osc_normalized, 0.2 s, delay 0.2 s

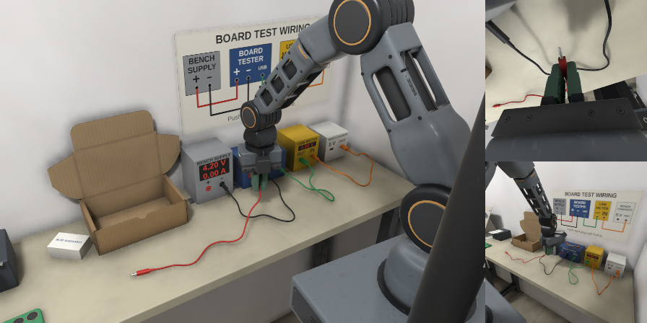R 482 103 82, 0 0 -100, -25 -97 0, 8. Base. Camera -222 485 623, 77 -37 -51, -43 -90 0

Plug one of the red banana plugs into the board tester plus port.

[0.095, -0.094, -0.078, 0.000, -0.011, 0.232, 1.00, 0.000, 0.000, 0.000]
